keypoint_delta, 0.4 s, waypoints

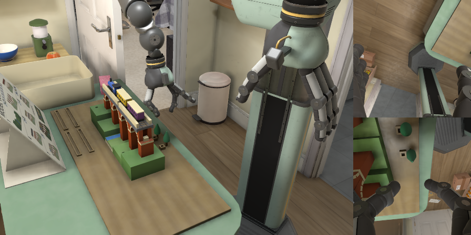R -28 574 969, 17 97 -17, 86 -6 51, 34, tips 0 -27 145, 23 102 129, 0 26 146, -23 101 131. L 182 285 491, 0 100 0, -76 0 65, 126, tips 0 76 145, 23 -74 147, 0 -74 147, -23 -74 147. Base. Camera 729, 1 53 85, 100 -2 0

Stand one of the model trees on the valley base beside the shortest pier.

R507605499496500495504500499t500500500i500500501m500500500r500502498 L500500500500500501500500501 B500500500
